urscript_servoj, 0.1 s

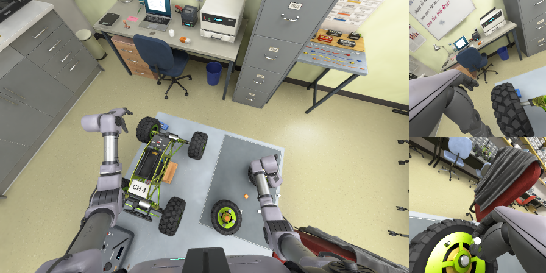R joints -4 8 73 -15 -97 141, 265 -425 858, 2 0 -100, -77 -64 -1, 10, tips 16 33 124, 21 59 125, 5 58 125, -12 43 56, -28 40 51. L joints 21 22 82 23 -67 -3, 593 424 1073, 0 0 -100, -100 0 0, 96, tips 15 12 123, 26 -105 124, 5 -106 125, -16 -106 122, -40 -102 103. Torso joints 686. Base. Camera 216 -2 1773, 36 -1 -93, -4 -100 0
servoj([-0.0648, 0.1427, 1.2750, -0.2701, -1.6955, 2.4590]) # right
rq_move(229) # right
set_thumb([0.016, 0.033, 0.124]) # right
set_index([0.021, 0.059, 0.125]) # right
set_middle([0.005, 0.058, 0.125]) # right
set_ring([-0.012, 0.043, 0.056]) # right
set_little([-0.028, 0.040, 0.051]) # right
servoj([0.3745, 0.3776, 1.4350, 0.3950, -1.1725, -0.0540]) # left
rq_move(0) # left
set_thumb([0.015, 0.012, 0.123]) # left
set_index([0.026, -0.105, 0.124]) # left
set_middle([0.005, -0.106, 0.125]) # left
set_ring([-0.016, -0.106, 0.122]) # left
set_little([-0.040, -0.102, 0.103]) # left
set_torso([0.686])
set_base([0.000, 0.000, 0.0000])

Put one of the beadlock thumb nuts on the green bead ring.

servoj([0.0260, 0.1890, 1.1901, -0.0531, -1.8244, 2.7447]) # right
rq_move(255) # right
set_thumb([0.016, 0.035, 0.124]) # right
set_index([0.021, 0.058, 0.125]) # right
set_middle([0.005, 0.057, 0.125]) # right
set_ring([-0.012, 0.042, 0.056]) # right
set_little([-0.027, 0.039, 0.052]) # right
servoj([0.3738, 0.3792, 1.4360, 0.3967, -1.1742, -0.0539]) # left
set_base([0.000, 0.000, 0.0002])
